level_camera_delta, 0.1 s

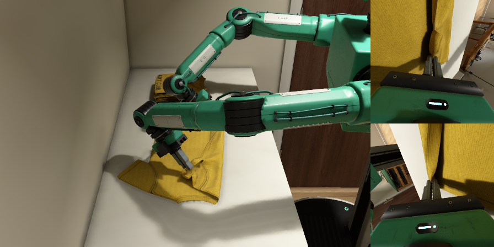R 106 826 1292, 71 70 -4, -70 71 3, 3. L 2 824 1016, 60 71 -36, 61 -70 -36, 4. Base. Camera 862, 0 54 84, 100 1 0

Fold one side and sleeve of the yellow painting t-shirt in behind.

R500500500500500500498 L504494500500500500498 B500500500
